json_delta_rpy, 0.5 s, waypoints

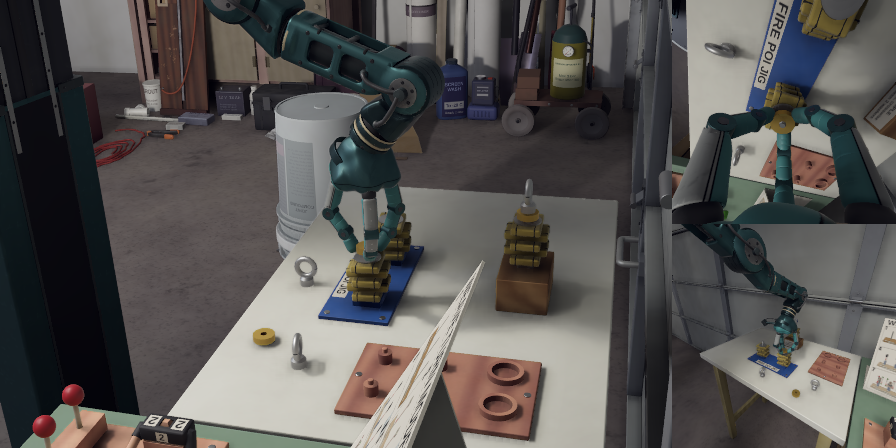R 523 18 93, 0 0 -100, 100 8 0, 23, tips 0 -21 152, 17 10 152, -17 10 151. Base. Camera 1071 -977 647, -47 78 -42, 87 49 -5

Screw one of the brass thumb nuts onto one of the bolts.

{"arm": {"position": {"x": -0.9, "y": -0.4, "z": -0.8}, "rotation": {"roll": -0.3, "pitch": -0.2, "yaw": -67.5}, "grip": 0.06, "thumb": {"thumb_x": 0.0, "thumb_y": 9.9, "thumb_z": -4.0}, "index": {"index_x": -11.6, "index_y": -7.8, "index_z": -5.8}, "middle": {"middle_x": 9.9, "middle_y": -8.0, "middle_z": -5.9}}}
